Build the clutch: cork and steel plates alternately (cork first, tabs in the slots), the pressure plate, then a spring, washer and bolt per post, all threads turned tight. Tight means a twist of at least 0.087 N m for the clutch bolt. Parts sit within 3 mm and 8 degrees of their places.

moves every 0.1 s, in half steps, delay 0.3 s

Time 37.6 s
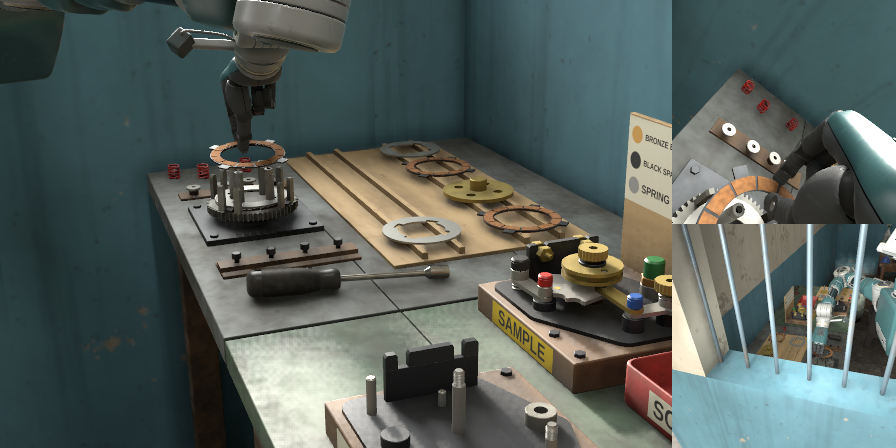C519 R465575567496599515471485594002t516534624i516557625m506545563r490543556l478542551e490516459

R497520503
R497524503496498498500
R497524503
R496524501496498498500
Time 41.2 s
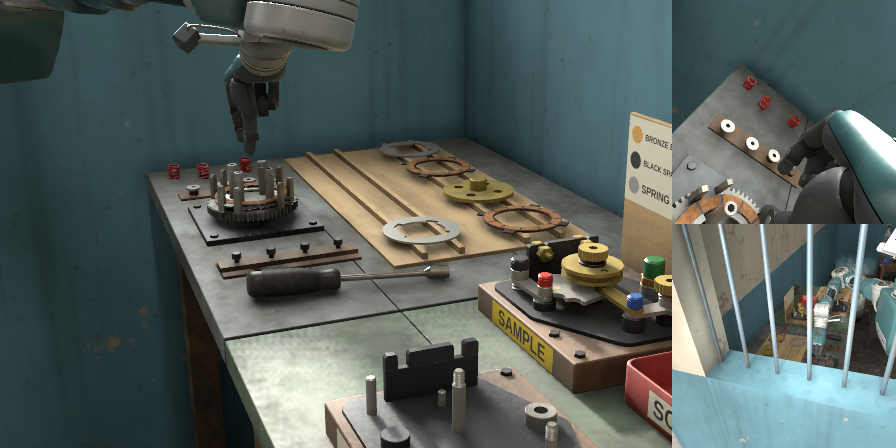C519 R469573571497599511469488594018t515524624i515570625m507544574r490540566l479539560e494515465

R565506579499502499500
R567508577499504499500
R567510577e520504576
R565512579499502499500
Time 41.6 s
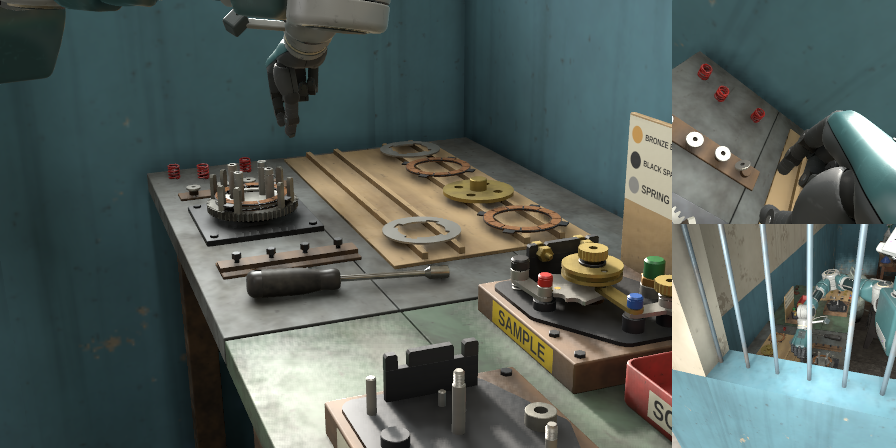C519 R484574588496600509470490595018t515524624i515570625m507544574r490540566l479539560e501516481

R566510580500502497500
R568510579500504497500
R567510577
R565510579499502499500
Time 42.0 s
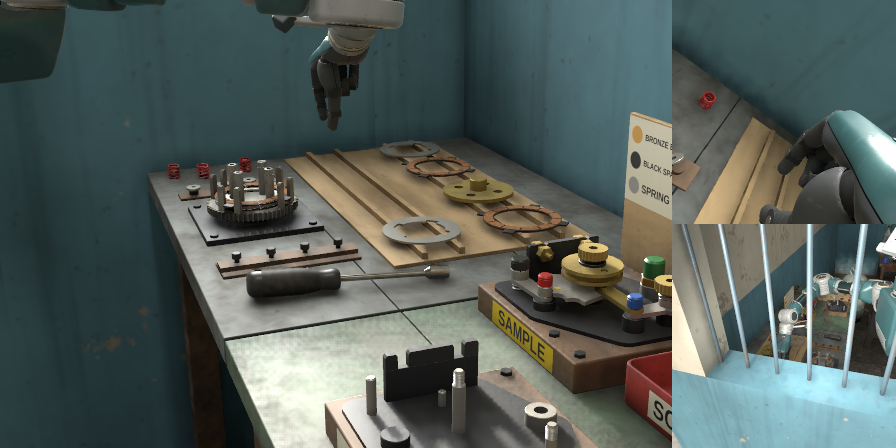C519 R499577605497600508471491595018t515524624i515570625m507544574r490540566l479539560e505518498

R565512579497502497500e492514596
R567512577e486512601
R565514573500502497500e477516604
R559520566
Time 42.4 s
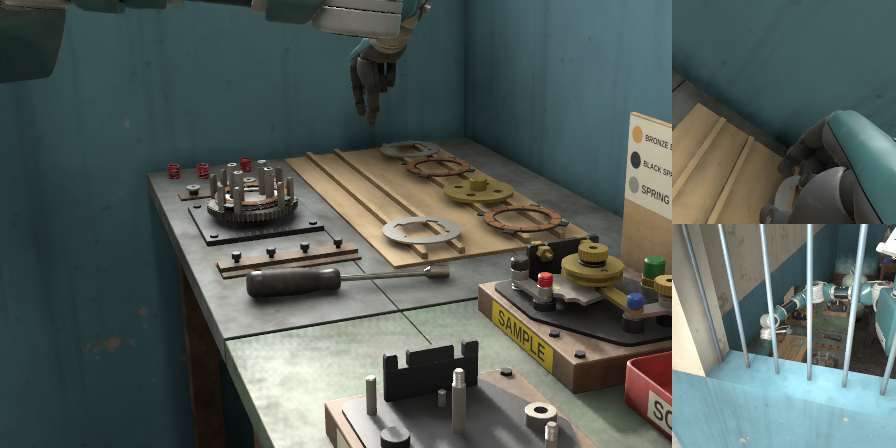C519 R513579622497600507473493596018t515524624i515570625m507544574r490540566l479539560e504522518

R537526545
R517530522
R507520507
hold
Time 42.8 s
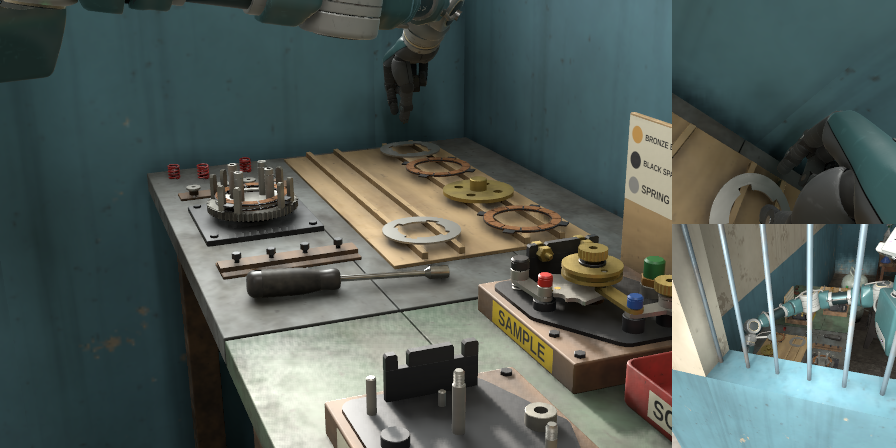C519 R525584635497600507473493596018t515524624i515570625m507544574r490540566l479539560e499525538

hold
hold
hold
hold
R497498497
